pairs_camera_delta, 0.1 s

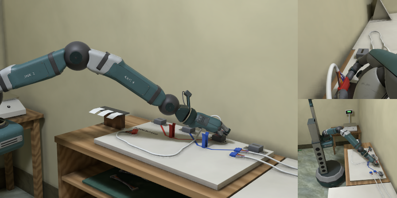R 264 129 1430, 49 49 71, 75 17 -64, 13, tips 18 27 108, 19 65 110, 7 46 62. Base. Camera 505, 2 -97 -24

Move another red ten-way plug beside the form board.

position x=-1 y=+1 z=+0 rotation rx=+0.1 ry=-0.1 rz=+0.1 grip=-13 thumb thumb_x=+3 thumb_y=+24 thumb_z=-13 index index_x=+4 index_y=-24 index_z=-16 middle middle_x=+0 middle_y=+0 middle_z=+0 | base forward=+0 left=+0 turn_left=+0.0
